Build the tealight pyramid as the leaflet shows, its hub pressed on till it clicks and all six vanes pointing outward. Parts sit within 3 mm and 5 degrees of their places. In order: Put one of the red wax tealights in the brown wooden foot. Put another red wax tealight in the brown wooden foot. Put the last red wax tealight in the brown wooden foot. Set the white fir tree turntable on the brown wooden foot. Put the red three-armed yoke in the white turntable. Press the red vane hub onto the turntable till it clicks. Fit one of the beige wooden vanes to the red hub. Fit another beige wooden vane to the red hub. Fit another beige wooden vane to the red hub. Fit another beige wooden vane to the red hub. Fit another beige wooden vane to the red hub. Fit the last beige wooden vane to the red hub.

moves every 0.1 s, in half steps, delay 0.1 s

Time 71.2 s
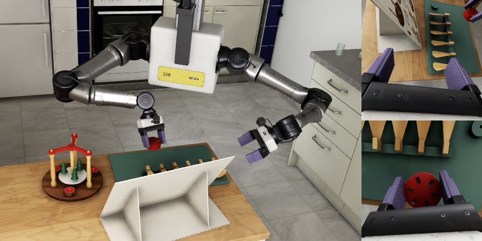C530 R491752630527586456414500449061e399708658 L574726591417555487482496598094e657708666

R411452448500528500500e449452541
R411452446500528502500e453452539
R411452446500528502500e461458537
R411454448500528500500e465468539
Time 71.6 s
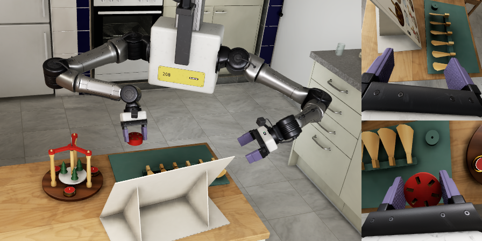C530 R472742619517586452406500467061e388698667 L574726591417555487482496598094e657708666

R411454450498528500500e469466537
R411452450498528500500
R411452448500530500500
R411452448500530500500
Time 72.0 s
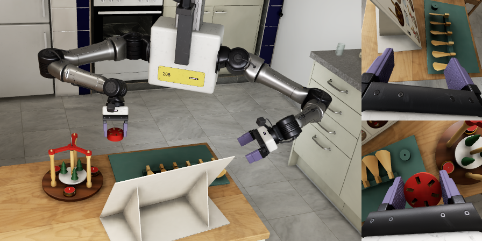C530 R453732608507586449401500487061e381691675 L574726591417555487482496598094e657708666

R411454450500528502500
R409452450500528502500
R411454450500528500500
R411454448500528500500
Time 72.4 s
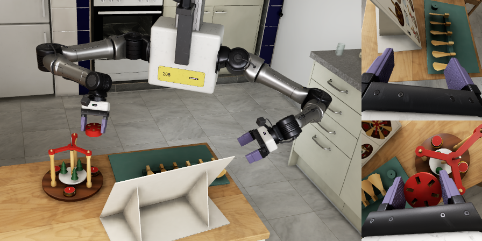C530 R434722598496586449400500508061e378687679 L574726591417555487482496598094e657708666

R419468454500526502500e500480502
R433492465498522502500
R456512477498514500500
R482526490500506500500
